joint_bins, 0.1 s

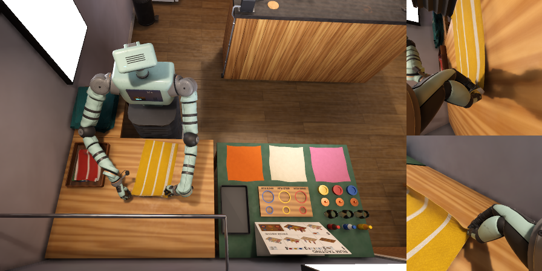R joints 44 33 -51 73 47 -39 64, 597 -111 47, 9 41 -91, 99 3 11, 0, tips 13 38 102, 16 46 105, 4 43 103. L joints 54 15 -11 36 93 -94 -115, 599 133 45, 51 -24 -83, 64 75 18, 0, tips 13 -37 102, 17 -45 105, 4 -44 104. Torso joints 315. Base. Camera 758 288 1495, -37 4 -93, -1 100 4

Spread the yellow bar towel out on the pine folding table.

124 123 133 126 114 129 134 0 128 128 128 128 128 128 128 128 128 131 126 129 119 126 136 127 1 128 128 128 128 128 128 128 128 128 128 128 128 128
